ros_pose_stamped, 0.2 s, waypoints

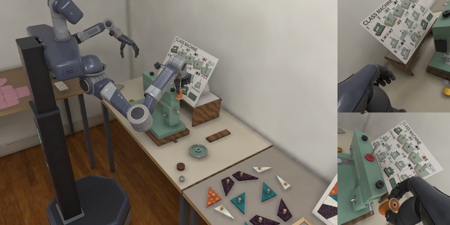R 488 -301 1093, 3 2 -100, 73 68 4, 22, tips 15 28 124, 24 64 125, 7 65 125, -10 43 56, -22 42 51. L 504 299 1052, -3 -11 -99, -86 50 -3, 69, tips 15 -5 124, 21 -89 126, 4 -89 126, -13 -89 122, -27 -89 109. Base. Camera -303 -1429 1879, 45 70 -56, 84 -54 1
right_pose: {position: {x: 0.4876, y: -0.3005, z: 1.0928}, orientation: {x: 0.398, y: 0.917, z: 0.017, w: 0.010}}
right_gripper: {position: 0.0218}
right_thumb: {thumb_x: 0.0155, thumb_y: 0.0276, thumb_z: 0.1240}
right_index: {index_x: 0.0238, index_y: 0.0637, index_z: 0.1252}
right_middle: {middle_x: 0.0066, middle_y: 0.0652, middle_z: 0.1255}
right_ring: {ring_x: -0.0101, ring_y: 0.0433, ring_z: 0.0556}
right_little: {little_x: -0.0219, little_y: 0.0417, little_z: 0.0507}
left_pose: {position: {x: 0.5037, y: 0.2990, z: 1.0518}, orientation: {x: 0.498, y: -0.865, z: 0.040, w: 0.040}}
left_gripper: {position: 0.0689}
left_thumb: {thumb_x: 0.0150, thumb_y: -0.0048, thumb_z: 0.1244}
left_index: {index_x: 0.0209, index_y: -0.0887, index_z: 0.1258}
left_middle: {middle_x: 0.0038, middle_y: -0.0886, middle_z: 0.1256}
left_ring: {ring_x: -0.0127, ring_y: -0.0887, ring_z: 0.1219}
left_little: {little_x: -0.0274, little_y: -0.0889, little_z: 0.1089}
base: {forward: 0.0000, left: 0.0000, turn_left: 0.000}

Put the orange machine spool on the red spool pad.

right_pose: {position: {x: 0.4942, y: -0.2588, z: 1.1242}, orientation: {x: 0.390, y: 0.921, z: 0.017, w: 0.009}}
right_gripper: {position: 0.0074}
right_thumb: {thumb_x: 0.0165, thumb_y: 0.0439, thumb_z: 0.1191}
right_index: {index_x: 0.0225, index_y: 0.0560, index_z: 0.1232}
right_middle: {middle_x: 0.0062, middle_y: 0.0560, middle_z: 0.1223}
right_ring: {ring_x: -0.0102, ring_y: 0.0436, ring_z: 0.0554}
right_little: {little_x: -0.0215, little_y: 0.0417, little_z: 0.0506}
left_pose: {position: {x: 0.5038, y: 0.2990, z: 1.0518}, orientation: {x: 0.498, y: -0.865, z: 0.040, w: 0.040}}
left_gripper: {position: 0.0687}
left_thumb: {thumb_x: 0.0150, thumb_y: -0.0051, thumb_z: 0.1244}
left_index: {index_x: 0.0209, index_y: -0.0890, index_z: 0.1258}
left_middle: {middle_x: 0.0038, middle_y: -0.0890, middle_z: 0.1256}
left_ring: {ring_x: -0.0126, ring_y: -0.0894, ring_z: 0.1218}
left_little: {little_x: -0.0274, little_y: -0.0882, little_z: 0.1089}
base: {forward: 0.0001, left: 0.0002, turn_left: 0.000}
